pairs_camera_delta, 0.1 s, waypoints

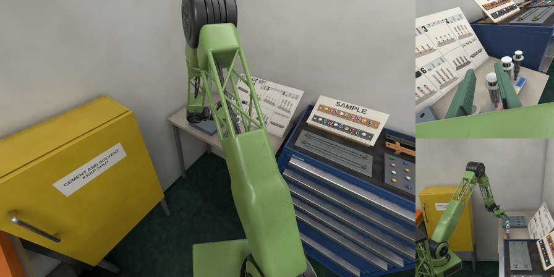R 167 -116 920, 97 8 24, 14 64 -76, 34. Base. Head -5 44. Camera 741, 0 -72 -69

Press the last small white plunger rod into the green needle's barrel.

position x=-15 y=-11 z=+8 rotation rx=-9.6 ry=-10.0 rz=-5.5 grip=+40 | base forward=+0 left=+0 turn_left=+0.0 | head pan=-0.8 tilt=+0.0
